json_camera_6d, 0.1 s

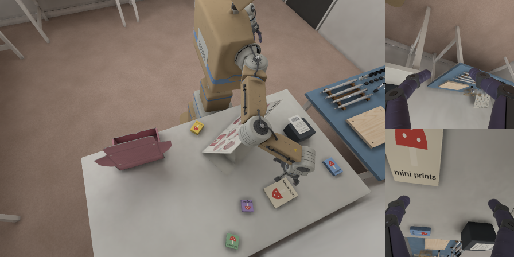R 463 215 949, 24 30 92, -53 -76 38, 125, tips 0 -71 146, 0 70 147. L 469 -604 1353, 48 67 56, 53 -74 43, 59, tips 0 38 146, 0 -38 146. Base. Camera 1023, 2 -48 -88
{"right": {"position": [0.463, 0.215, 0.949], "rotation": [-0.815, 0.579, 0.025, -0.527, -0.759, 0.382], "gripper": 0.125, "thumb": [0.000, -0.071, 0.146], "index": [0.000, 0.070, 0.147]}, "left": {"position": [0.469, -0.604, 1.353], "rotation": [-0.700, -0.092, 0.708, 0.527, -0.736, 0.425], "gripper": 0.059, "thumb": [0.000, 0.038, 0.146], "index": [0.000, -0.038, 0.146]}, "base": [0.000, 0.000, 0.000]}

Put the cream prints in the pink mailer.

{"right": {"position": [0.450, 0.265, 0.935], "rotation": [-0.842, 0.539, 0.025, -0.483, -0.773, 0.413], "gripper": 0.125, "thumb": [0.000, -0.071, 0.146], "index": [0.000, 0.070, 0.146]}, "left": {"position": [0.469, -0.604, 1.354], "rotation": [-0.701, -0.093, 0.707, 0.527, -0.736, 0.426], "gripper": 0.059, "thumb": [0.000, 0.038, 0.146], "index": [0.000, -0.037, 0.147]}, "base": [0.000, 0.000, 0.000]}
